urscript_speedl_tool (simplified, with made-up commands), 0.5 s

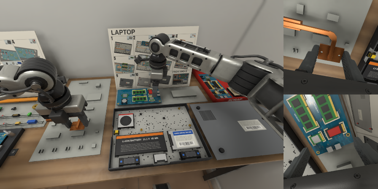R 64 373 411, 0 100 0, 10 0 99, 90. L -227 357 204, 0 100 0, 99 0 10, 48. Base. Head -6 46. Camera 440, 0 72 70, 100 0 0

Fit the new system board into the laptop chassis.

right: speedl(in_tool([0.083, -0.020, 0.037, 0.00, 0.00, -0.32]), a=5)
right: rq_move(45)
left: speedl(in_tool([0.000, 0.000, 0.000, 0.00, 0.00, 0.00]), a=5)
left: rq_move(157)
set_base([0.000, 0.000, 0.000])
set_head([0.00, 0.00])
